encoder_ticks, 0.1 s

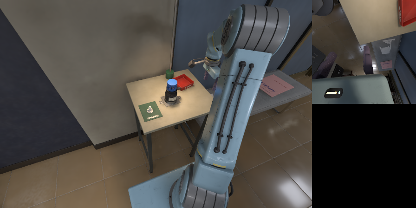R joints 38 28 6 96 -22 66 45, 485 -290 209, 0 0 -100, 100 -8 0, 72. Torso joints 474. Base. Camera 14 157 680, 62 -23 -75, -35 -94 0
2484,2364,2114,3137,1803,2802,2562,72,474,0,0,2048

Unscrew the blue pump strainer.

2408,2365,2043,3142,1844,2794,2831,72,474,0,0,2048
